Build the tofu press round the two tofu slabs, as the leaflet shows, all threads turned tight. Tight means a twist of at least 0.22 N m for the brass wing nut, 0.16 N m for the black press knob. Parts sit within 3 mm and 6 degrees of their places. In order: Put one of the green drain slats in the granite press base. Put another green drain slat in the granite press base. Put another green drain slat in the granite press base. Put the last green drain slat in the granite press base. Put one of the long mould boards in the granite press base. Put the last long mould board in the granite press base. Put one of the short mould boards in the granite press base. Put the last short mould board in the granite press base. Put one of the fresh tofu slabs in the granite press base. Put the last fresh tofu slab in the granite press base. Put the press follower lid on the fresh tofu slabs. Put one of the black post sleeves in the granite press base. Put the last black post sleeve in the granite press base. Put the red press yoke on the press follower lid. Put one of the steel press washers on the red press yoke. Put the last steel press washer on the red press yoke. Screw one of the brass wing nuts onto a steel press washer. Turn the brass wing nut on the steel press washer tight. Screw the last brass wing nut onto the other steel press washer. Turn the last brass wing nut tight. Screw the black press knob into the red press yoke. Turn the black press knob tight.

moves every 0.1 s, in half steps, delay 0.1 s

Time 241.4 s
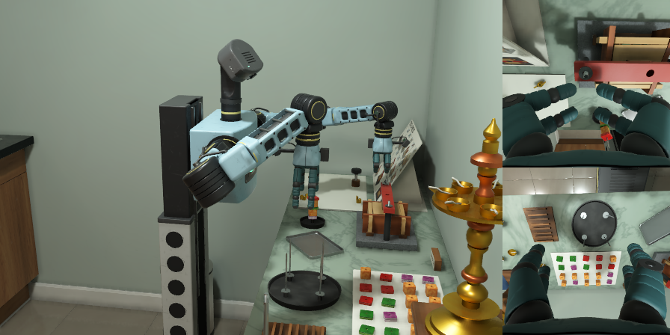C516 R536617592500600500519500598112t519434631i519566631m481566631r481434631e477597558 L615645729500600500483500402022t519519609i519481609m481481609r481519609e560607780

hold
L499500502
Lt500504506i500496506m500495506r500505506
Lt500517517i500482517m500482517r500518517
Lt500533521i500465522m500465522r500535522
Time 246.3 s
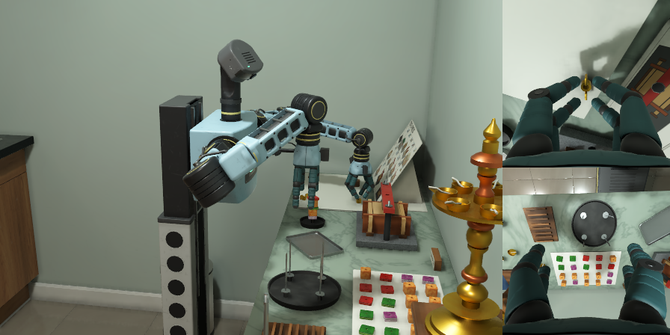C516 R536617592500600500519500598112t519434631i519566631m481566631r481434631e477597558 L606680771500600500597500523016t519516631i519484631m481484631r481516631e536613801

hold
hold
hold
Lt500495500i500505500m500506500r500495500
hold
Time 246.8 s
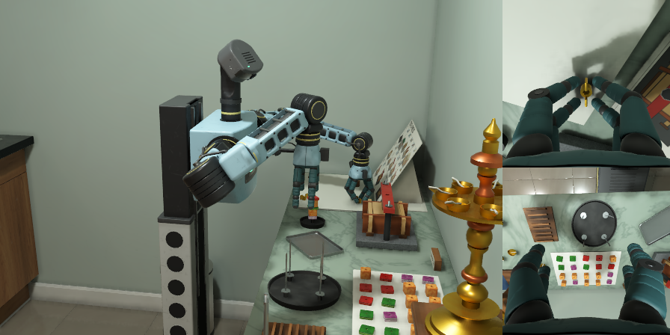C516 R536617592500600500519500598112t519434631i519566631m481566631r481434631e477597558 L606683771500600500597500523016t519516631i519484631m481484631r481516631e537614801

Lt500495500m500506500r500495500
Lt500495500i500505500m500506500r500494500
Lt500495500i500505500m500506500r500495500
Lt500495500i500505500m500506500r500494500
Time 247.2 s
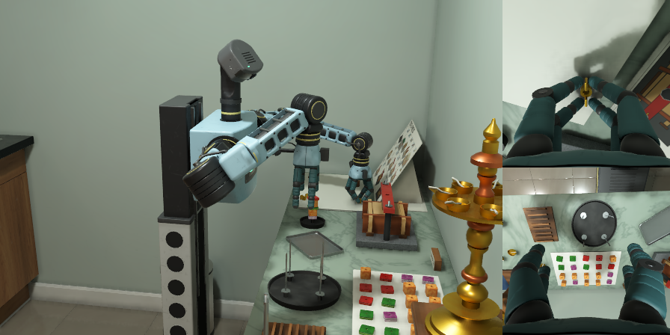C516 R536617592500600500519500598112t519434631i519566631m481566631r481434631e477597558 L606683771500600500597500523004t519510631i519489631m481490632r481510631e537614801

Lt500495498i500507497m500508496r500492497
Lt500485492i500523487m500524486r500476486
Lt500476484i500535474m500536472r500464473
Lt500474482i500538470m500539468r500461468
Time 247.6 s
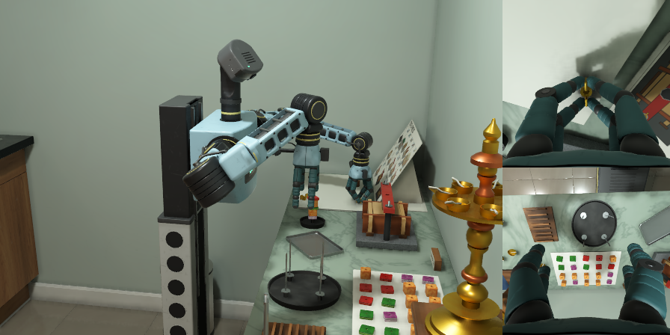C516 R536617592500600500519500598112t519434631i519566631m481566631r481434631e477597558 L606683771500600500597500523000t519507631i519492631m481493632r481508632e537614801

Lt500475483r500462469
hold
Lt500476484
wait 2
L498474499
L498446495
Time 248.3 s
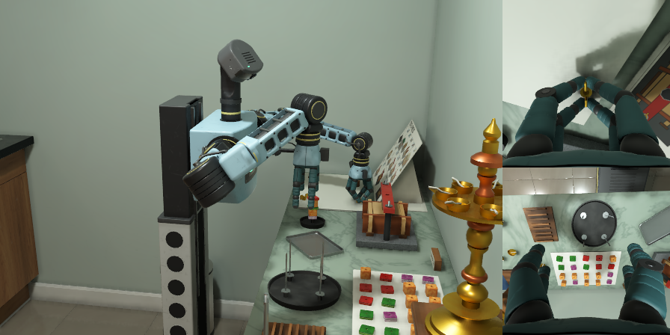C516 R536617592500600500519500598112t519434631i519566631m481566631r481434631e477597558 L606683771500600500597500523000t519506630i519492631m481494631r481507631e537614801

L499414474500496500500
L498398451500490500500e516478493
L499392424500482500500
L501398404500478500500
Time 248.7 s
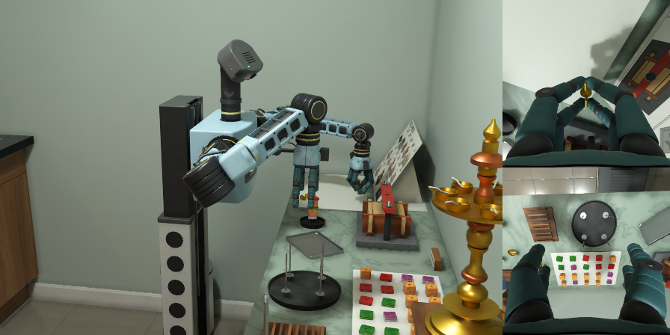C516 R536617592500600500519500598112t519434631i519566631m481566631r481434631e477597558 L606671768500600500597500526000t519506630i519492631m481494631r481507631e537612801

L502402394500476500500
L501406391500476500500
L501408388500476500500
L500414385499474502500
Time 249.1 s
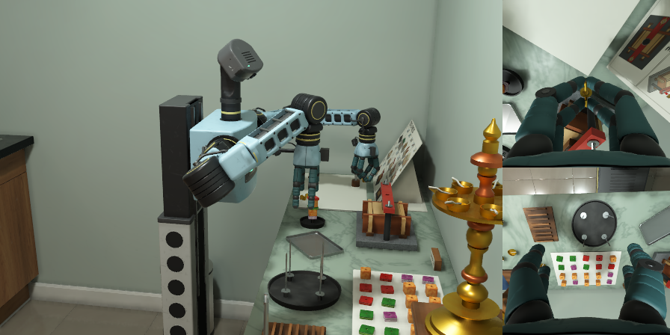C516 R536617592500600500519500598112t519434631i519566631m481566631r481434631e477597558 L607654750501600500592500538000t519506630i519492631m481494631r481507631e545609795

L500434376499472502500
L501458368499470502500
L503478360500468500500e565486408
L502486357498468499500
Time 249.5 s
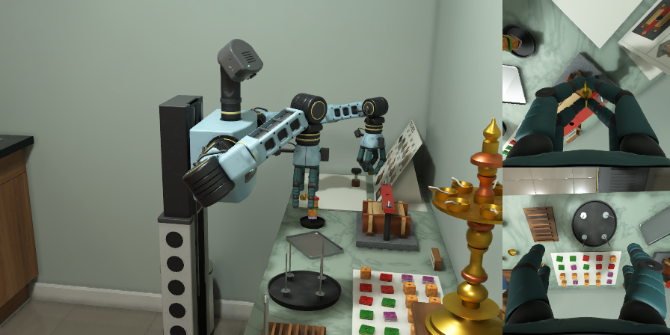C516 R536617592500600500519500598112t519434631i519566631m481566631r481434631e477597558 L607642730500600500585500553000t519506630i519492631m481494631r481507631e557607783

Re500500500 L502488357498468499500e550476398
L502488357498468499500e543470391
L502488357499468497500e535470384
L501490359499468497500
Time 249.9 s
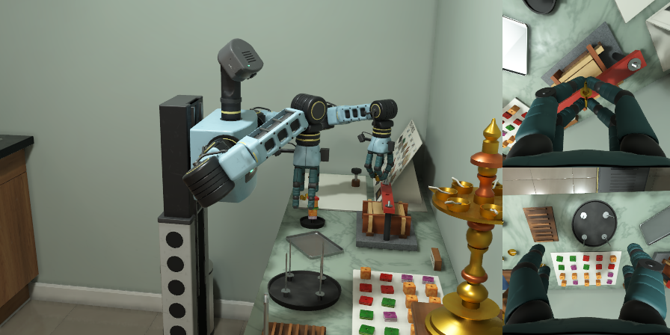C516 R536617592500600500519500598112t519434631i519566631m481566631r481434631e477597558 L609640705499600500573500568000t519506630i519493631m481494631r481507631e567603766

L501496363498468499500
L502504373498470499500
L502522407498478499500
L502538444
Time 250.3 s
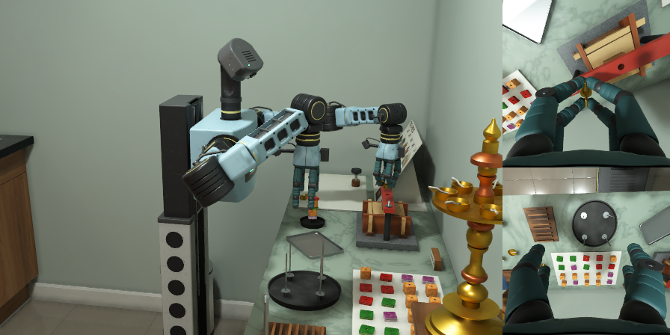C516 R536617591500600500519500598112t519434631i519566631m481566631r481434631e477597558 L609639680499600501559500581000t519506630i519493631m481494631r481507631e570600744

L501534478497494498500
L500520496497498498500
hold
hold
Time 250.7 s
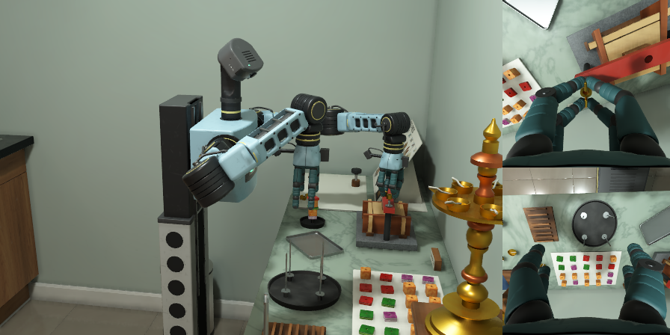C516 R536617592500600500519500598112t519434631i519566631m481566631r481434631e477596558 L610644673500600500554500584000t519506630i519493631m481494631r481507631e571602738

hold
Lt500477485i500537470
hold
L499498506
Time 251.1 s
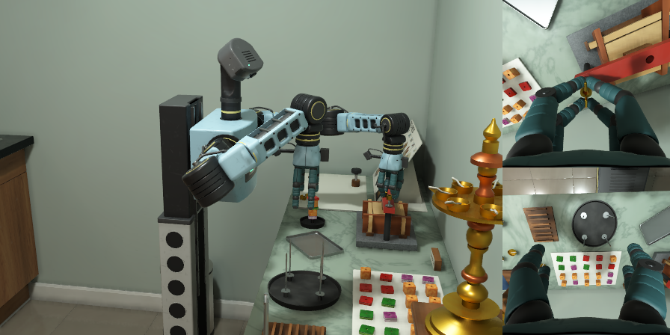C516 R536617591500600500519500598112t519434631i519566631m481566631r481434631e477597558 L610644673500600500554500584000t519506630i519493630m481494631r481507631e571602738

hold
hold
hold
L498500503
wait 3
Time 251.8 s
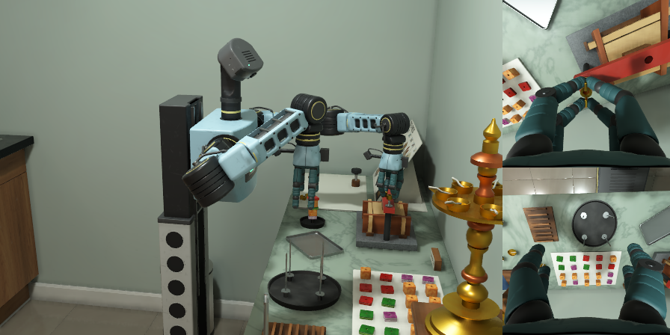C516 R536617591500600500519500598112t519434631i519566631m481566631r481434631e477597558 L610644673500600500554500584000t519506630i519493630m481494631r481507631e571602738

hold
L498500503
L500504504
L500506504
L498506503
L498506503
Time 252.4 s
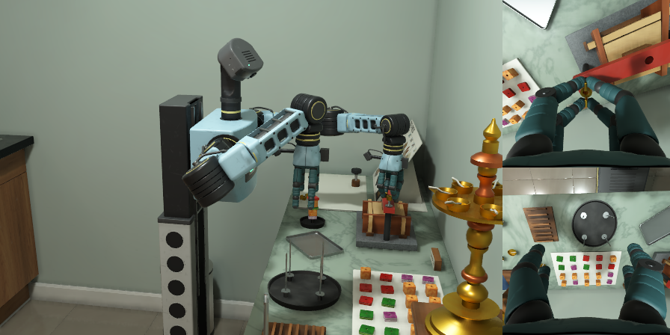C516 R536617591500600500519500598112t519434631i519566631m481566631r481434631e477597558 L610645674500600500554500584000t519506630i519493630m481494631r481507631e571602739

L498510503
L498512503
L498512503
L498498503
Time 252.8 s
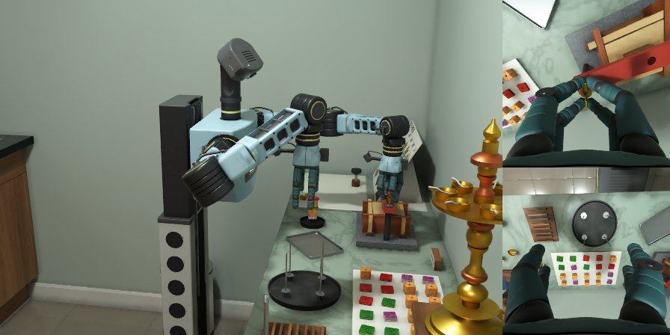C516 R536617591500600500519500598112t519434631i519566631m481566631r481434631e477597558 L610647673500600499554500584000t519506630i519493630m481494631r481507631e571603739

hold
hold
hold
hold
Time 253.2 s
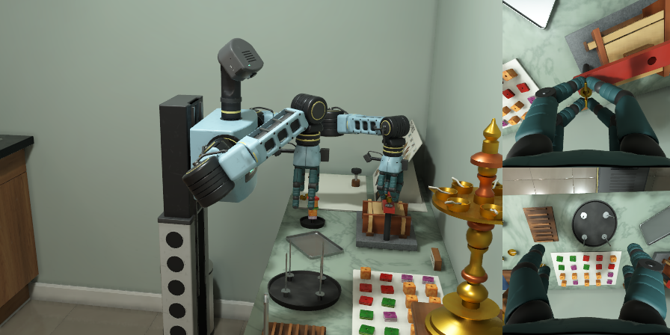C516 R536617591500600500519500598112t519434631i519566631m481566631r481434631e477597558 L610646673500600500554500584000t519506630i519493630m481494631r481507631e571603739

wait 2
L498502503
L498504503
L498508503
L498510503
L498510503
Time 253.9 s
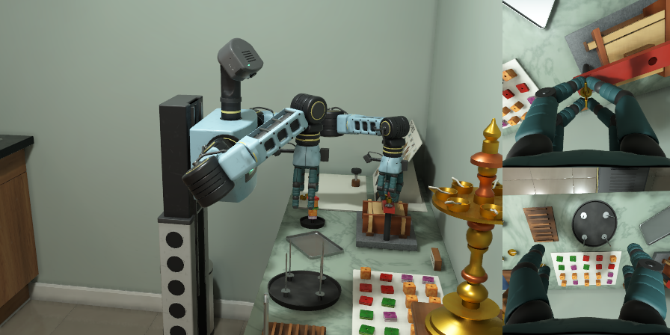C516 R536617591500600500519500598112t519434631i519566631m481566631r481434631e477596558 L610647673500600500554500584000t519506630i519493630m481494631r481507631e571603739

L498508503
L498506503
hold
hold
hold
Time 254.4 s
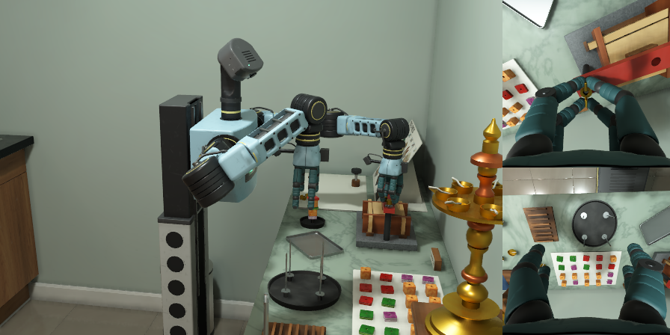C516 R536617591500600500519500598112t519434631i519566631m481566631r481434631e477596558 L610649673501600499554500584000t519506630i519493630m481494631r481507631e571604739

hold
L497504505
L497506505
Lt500478486m500538467r500462468
L498498503500500500500
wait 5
L497500505499522502500
L497500505499548502500
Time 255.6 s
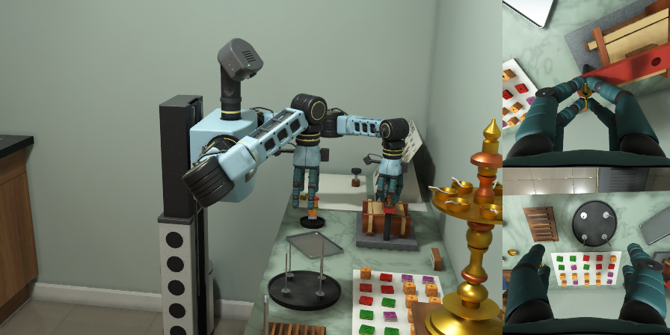C516 R536617591500600500519500598112t519434631i519566631m481566631r481434631e477596558 L610649673501600499554500584000t519506630i519493630m481494631r481507631e571604739

L497500505500584500500
L497500505500610500500
L497500505501628498500
L497500505501634498500
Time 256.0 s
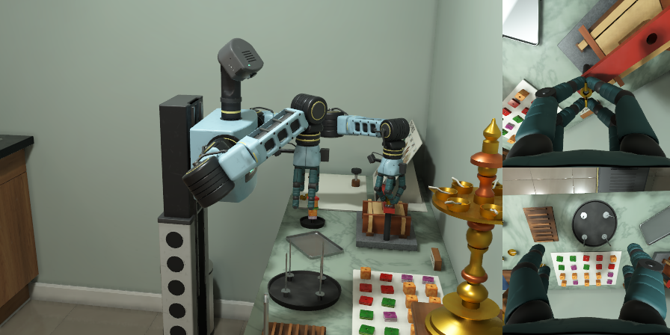C516 R536617591500600500519500598112t519434631i519566631m481566631r481434631e477596558 L610649673500600499583501556000t519506630i519493630m481494631r481507631e571604739

L496498507501636498500
L496498507500636500500
L496498507500636500500
L496498507500636500500
